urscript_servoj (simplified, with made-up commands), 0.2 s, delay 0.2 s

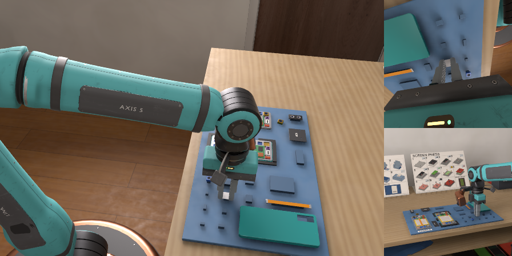R joints -11 -21 125 0 76 -77, 428 71 27, 0 0 -100, -100 3 0, 14. Camera 400 -477 666, -8 77 -64, 99 11 2
servoj([-0.1923, -0.3638, 2.1830, -0.0024, 1.3253, -1.3476])
rq_move(223)

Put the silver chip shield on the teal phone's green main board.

servoj([-0.2037, -0.3610, 2.1579, -0.0021, 1.3484, -1.3367])
rq_move(227)
